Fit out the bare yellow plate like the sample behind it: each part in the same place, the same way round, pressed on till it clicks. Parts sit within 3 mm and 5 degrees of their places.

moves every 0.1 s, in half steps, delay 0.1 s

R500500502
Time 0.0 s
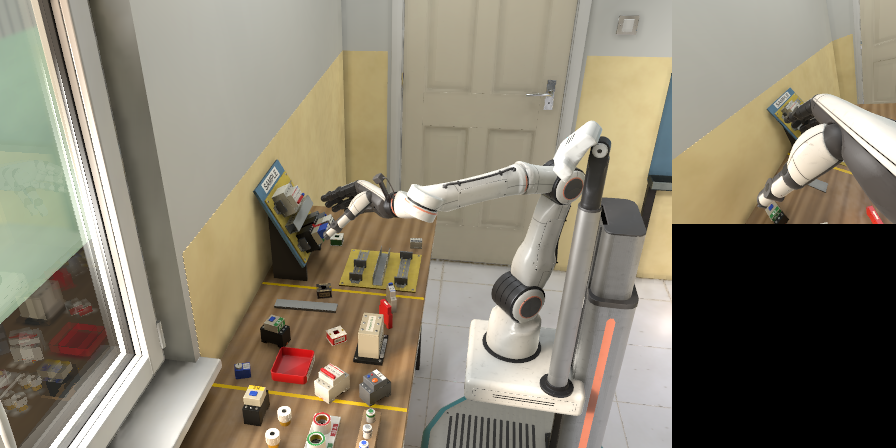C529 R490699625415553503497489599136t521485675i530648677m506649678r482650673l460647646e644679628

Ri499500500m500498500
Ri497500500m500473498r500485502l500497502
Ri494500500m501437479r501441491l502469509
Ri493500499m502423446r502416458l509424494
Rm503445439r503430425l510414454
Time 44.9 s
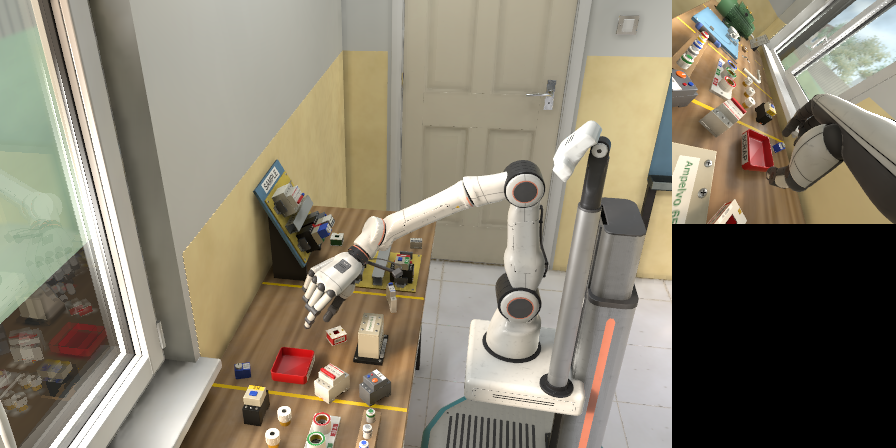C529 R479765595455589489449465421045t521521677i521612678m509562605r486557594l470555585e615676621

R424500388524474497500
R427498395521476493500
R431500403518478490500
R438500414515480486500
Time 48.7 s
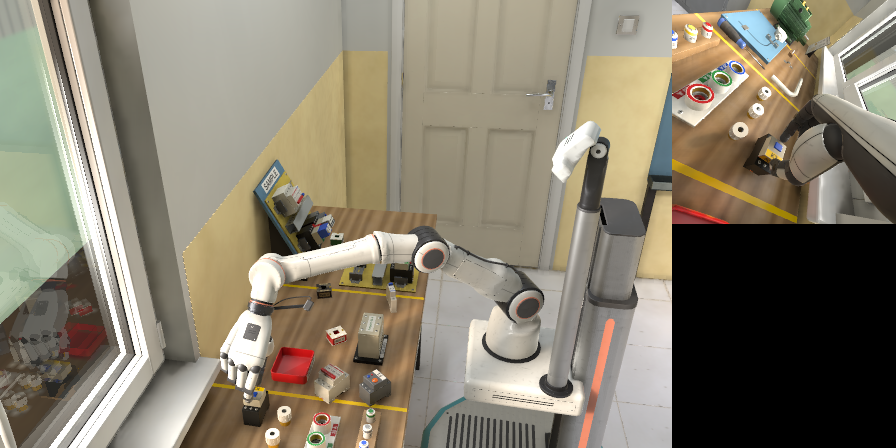C529 R441773545484599503476499403020t522537676i522595677m509562600r486557589l470556580e554712602

R516394544502526516500t500506499i500494499l500501498
R519414557502528518500t499500501i499500501m499500507r500499506l500499505
R519440549501522514500t499500501i499501501
R510472524t499501501i499500501
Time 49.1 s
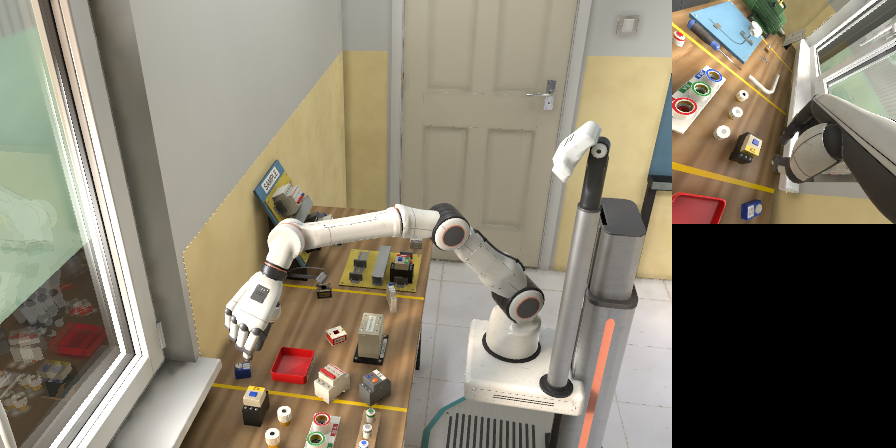C529 R443750554474596508458496409010t522544676i522589677m509561600r486558589l470557580e569696606

R503496505502502502500t500504500i500497500
Rt500505500i500496500
Rt500504500i500496500
Rt500504500i500496500
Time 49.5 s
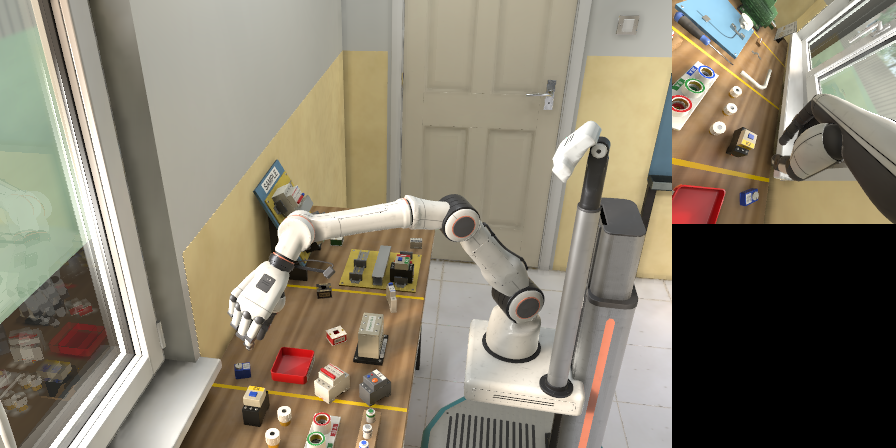C529 R444747557472596510454496411008t521546676i522588678m509562605r486557594l470556585e573693608

Rt500504500i501496500
Rt500504500i501496500
Rt500504500i501496500
Rt500504500i500496500
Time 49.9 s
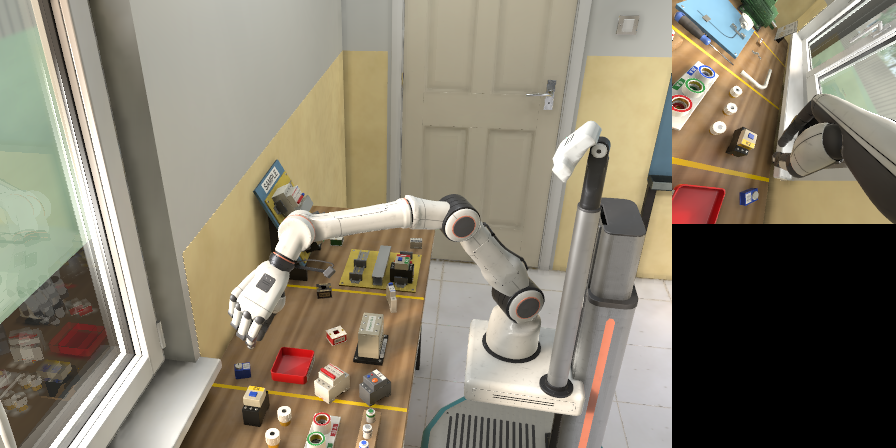C529 R444747557472595510454496411001t522551677i523584678m508562606r486557594l470556585e573693607

Rt500504500i500496500
Rt500504500i500496500
Rt500504500i500495500
R502496502t499494500i499505500
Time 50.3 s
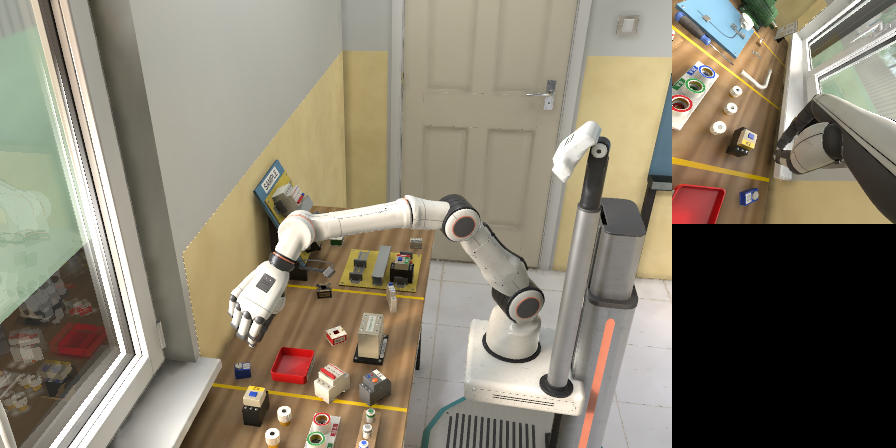C529 R444747557472595510455496411000t522556677i523579678m508562606r486557594l470556585e573693608

R502490502500498502500t500487500i499511500
R503484497504496507500t500482500i499517500
R508480488509490523500t500482500i499518500
R511482477513484532500t500482500i499518500
